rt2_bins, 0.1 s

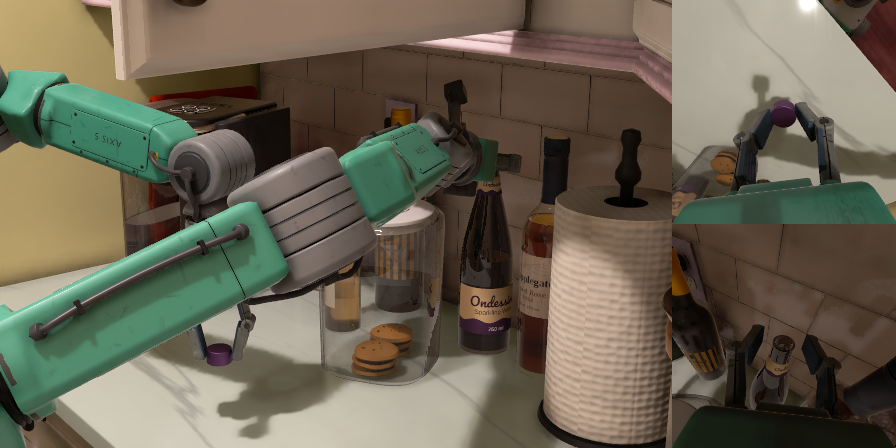R 868 -213 264, 93 28 -24, 29 -96 0, 49. L 462 -135 96, 0 0 -100, -69 73 0, 30. Base. Camera -184 -992 560, 67 69 -28, 71 -70 -1

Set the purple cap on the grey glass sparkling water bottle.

0 125 128 128 127 126 128 178 128 128 128 128 128 128 210 128 128 128
